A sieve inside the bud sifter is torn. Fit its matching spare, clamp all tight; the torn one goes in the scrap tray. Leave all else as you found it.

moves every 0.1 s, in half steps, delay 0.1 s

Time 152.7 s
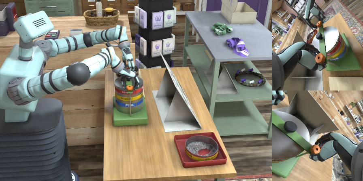C531 R491711616499600499599501512035t512516605i518563605m503563605e446658543 L488711665500600501438499579036t514485605i518436605m503437605e429694731

R506504497501390501500 L504502499500392500500
R507504498501390501500 L506504500499390499500
R506504500503392500500 L506504500499390499500
R504502501501392501500t501503500i500497500m501497500 L506502500500392500500t500497500i500503500m500502500
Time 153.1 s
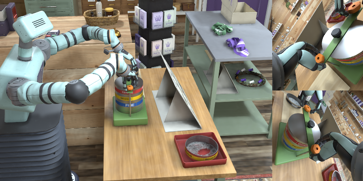C531 R491711615500600499558501582035t512515605i517563605m503563605e446671533 L487711664500600500400500508036t513485605i518436605m503437605e430683730

R506502500501390501500t501505500i500495500m501495500 L504500499501392501500t500495500i500505500m500504500
R506502503501396501500t501505500i500495500m500495500 L504500499501398501500t500495500i500505500
R506502503501428501500t500502500i500498500m500500499 L504500501503430500500t500496500i500504500m500504501
Rt500507498i500495498m500499499 L503500500t500495499i500503499m500501500
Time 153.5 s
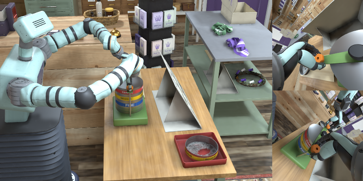C531 R491711615500600500480500598029t513519605i517561606m504560605e452682543 L487711664500600499426499433029t513482605i518440606m503440605e437667714

R501502501499534501500t500514497i500491498m500498499 L501502499500532500500t501488497i499506498m500502499e489518534
R501502501497584500500t500515496i500490497m500496499 L501502499499584501500t502484496i499509498m500504498
R503502503499604499500t502515496i500489497m500495499 L503502500499604501500i499509498
R503502503501610499500t503515496i499488497e459436438 L504502501500608500500t500485496i500512497m501507498
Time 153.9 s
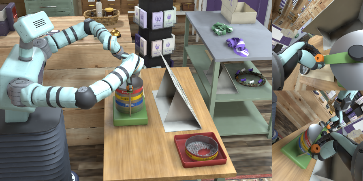C531 R491711615500600498498502600026t511521604i518560605m503559605e451680539 L487711664500600500415500448026t513479604i518441605m503440605e436672719

R501502501503610500500t504516496i499489498 L504502501500610500500
R501502501503608500500 L504502501500612500500
R504502501501608499500 L504502501499610499500i499510498
R504502501501610499500 L504502501497610500500
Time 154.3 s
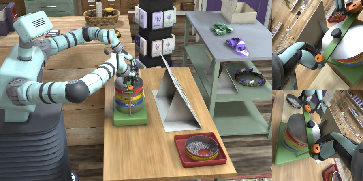C531 R491711615499600499573501569025t511521604i518559605m503559605e446668534 L487711664499600501404499527026t514479604i518442605m504441605e429687731

R504502501501610499500 L507502501499610501500
R504502501499604499500t503512497i499491498m500496499e490422582 L507502501497604500500t500488497i500508498m500504499e514526483
R504500501499572499500t501504499i500497499m500499499 L507500498497572500500t500496499i500502499m500501499
Rt500499500i500501500m500501500 L507500498t499500500i500499500m500499500
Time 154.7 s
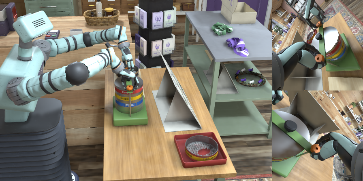C531 R491711615499600500600501494025t512521604i518560605m503558605e446654548 L487711665500600501454499589026t514480604i518442605m504441605e431696729

R503502500500468500500t500499500m500502500 L506502497500468500500t499501500i500499500m500498500
R503502500500416500500t501499500i500502500m500502500 L506502497500416500500t498501500i500498500m500498500
R503502497500396500500t500498500i500502500m500502500 L503502497500396500500t499502500i500498500m500497500
R503502497500392500500t500497500i500503500m500503500 L503500497500394500500t500503500i500497500e485450519
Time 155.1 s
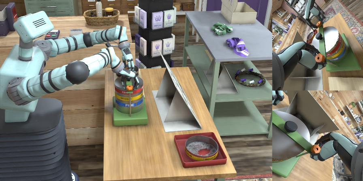C531 R491711616499600500599501512030t511518604i518561605m503561605e446657544 L487711665500600501438499579030t514482605i518439605m503439605e429694731

R504504499501390501500t500497500m500502500 L504502499500392500500i500498500
R507504498501390501500 L506502500499390499500t500502500m500499500
R508502500503392500500 L506502500499392499500t499501500
R506502500503392503500t501503500i500497500m500498500 L506502500500392500500t499496500i500503500m500502500
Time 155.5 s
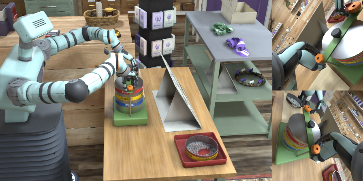C531 R491711615500600498558502582035t511516604i518564605m503563605e446670533 L487711664500600500400500507035t514485605i518437605m503437605e430684730

R504502501501390501500t501505500i500495500m500496500 L504502499501390501500t499494500i500505500m500505500
R506504503501396501500t501505500i500495500m500496500 L504500499501398501500i500505500
R506504503501430501500t501504500i500496500m500496500 L504498501503430500500t500499500i500501500m500499500
Rt500505499i500496499m501500500 Lt501494499i499504499m500501500
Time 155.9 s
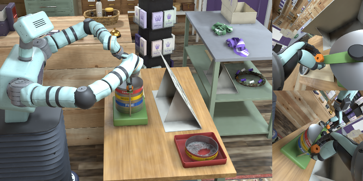C531 R491711615500600500480500598029t512519604i518561606m503560605e452681543 L488711664500600499426499433029t512481605i518440606m503440605e437668714

R503500503499532501500t501510497i500493498m501499499 L503502500501532501500t502487497i499507498m500503499
R501502501499584501500t500510497e468464424 L503502500499584501500t502483495i499510497m500505498
R501502501499606499500t501512497i499493498m500498499 L501502501499604501500
R503500503501608499500t502513497i499491498m500497499 L503502503500608500500t501484496i500511498m500505499e463574578
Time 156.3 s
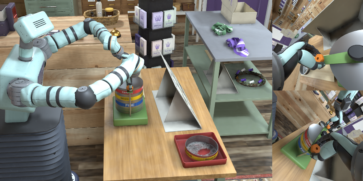C531 R491711615500600499499501600027t512520604i518560605m504560604e451679539 L487711664499600500415499448026t513479604i517441605m503440605e436671718

R503500503503608500500t503514497i499490498m500496499 L504502501500610500500
R503500503503608500500 L504502501499610499500t500485496
R503500503501610499500t504515496m500496499 L506502503497610500500
R504500501500610500500 L507502501499610501500
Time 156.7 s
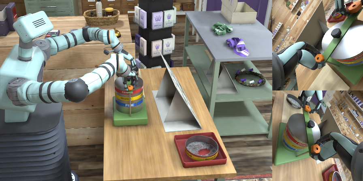C531 R491711615499600499573501569026t511520604i518559605m504559604e445666534 L487711664500600501404499527026t514479604i518441605m503441605e429688731

R504500501500610500500 L506502500499610501500
R504500501499602499500t503511497i499492498m500497499 L506502500497602500500t499488497i500508498m501503499
R504500501497570497500t501504500i500497500m500499500 L507500498497572500500t499496499i500503499m500501499
R504500501499536499500t499500500i500501500m500501500 L507500498497536500500t500501500i500499500m500499500
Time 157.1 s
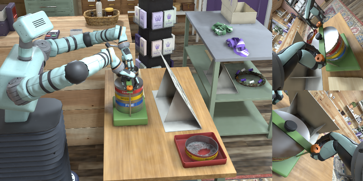C531 R491711615499600501600501494026t512520604i518560605m504559604e445653548 L487711665500600501454499589026t515480604i518441605m503441605e430696730

R504500499499514499500t500499500m500502500 L506500497500514500500i500499500m500498500
R504500499499504499500t500499500i500502500m500502500 Lt499501500i500498500m500497500
Rt501498500i500503500m500502500 Lt499502500i500498500m500497500
Ri500502500m500501500 Lt499503500i500496500m500497500
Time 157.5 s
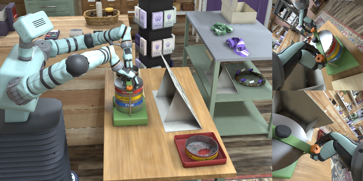C531 R491711615500600500598500478030t510518604i518561605m503561605e445651553 L487711665500600500469500595030t515482605i518440605m503439605e432696727

hold
R504504501501492501500 L504504499500492500500
R503504500500454503500t501499500m500501500 L504504499500454500500t499501500i499500500e476494530
R503504500499414501500 L504502499500414500500
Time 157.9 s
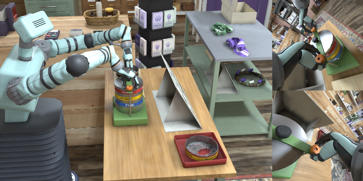C531 R491711616500600500598500481033t511517604i518563605m503562605e445651552 L487711665500600500467500594036t514485605i518436606m503437605e432696728

R501504499501396501500t501499500 L503502497500396500500t499500500
R501504496501390501500 L503502497500392500500
R506504497503390500500 L504502499497392500500
R507504498503390500500m500501501 L506502500497392500500
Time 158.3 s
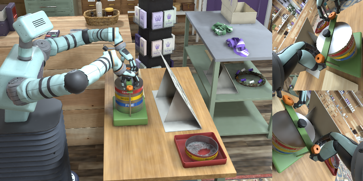C531 R490711616499600499586502551034t512516604i518563605m503563605e445663536 L487711664500600501412499547036t513485605i517436605m503437605e428689732

R506504500501390501500 L506502500500392500500
R506504500501392501500t500502500i500497500m500498500 L506502500501392501500t499497500i500503500m501502501
R506504500501392501500t500504500i500495500m500495500 L506502500501390501500t499494500i500506500m501504501
R504502501501396501500t500504500i500495500m500495500 L504500501503396500500m500505500
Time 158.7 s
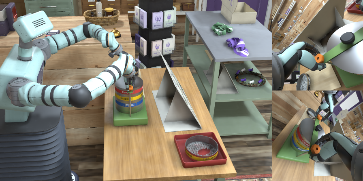C531 R491711615500600499520501598034t512516604i518563605m503563605e449677535 L487711664499600499406499467035t513484605i517437606m503437605e434676723

R506502503501428501500t500504500i500499500m500496500 L504498501501430499500t500498500i500502500m500501500
Ri500497499m500499499 L503500500t501493498i500504499m500502499
R503502503500532500500t501509498i499493498m500498499e484478456 L501502499501532501500t502486497i500508498m500503499e489516531
R503502503500584500500t501515496i499488497m500496498 L501502499501584501500t502484495i500510497m500505498
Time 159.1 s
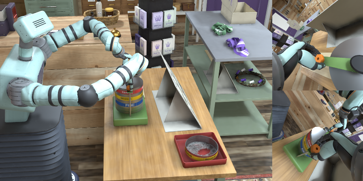C531 R491711615500600500469500595028t513519604i518560606m503560605e453682546 L488711664501600499435500424029t512481605i518441606m504440606e437665711

R501502501500604500500i499490498 L503502500499606501500t501485496
R503502503500608500500t501516496i499489497m500495499 L504502501499608501500t501485496i499512497m500507498
R504502501500608500500 L504502501500608500500
R504502501501608499500 L504502501499610499500t500484496
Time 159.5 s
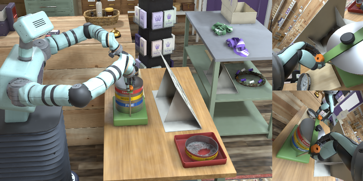C531 R491711615500600499539501592026t512520604i518559605m503559605e447673534 L487711664499600500401499486026t513479604i518442605m503441605e433681726

R504502501501608499500t503515496 L504502501497610500500
R503502500501610499500 L506502503499610501500
R503502500500610500500 L507502501500610500500e501536496
R506502500499602499500t502511497i500491498m501496499 L506502500497602500500t498488497i500508498m501504499
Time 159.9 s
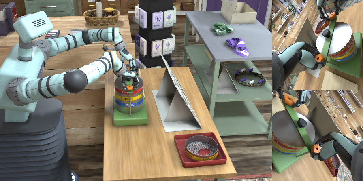C531 R491711616499600500594501533026t512521604i518559605m503559605e445659539 L487711664499600501423499564026t514480604i517442605m503442605e429693732

R506500500497570497500t500504500i500497500m500499500 L506502500497570500500t499496499i500503500m500501500
Rt499500500i500501500m500501500 Lt499500500i500499500m500499500
R503502500499468501500t500499500m500501500 L507502498500468500500t499501500i500499500m500499500
R503502500500416503500t500499500i499502500m500502500e490528418 L507502498501418501500t499502500i500498500m500498500
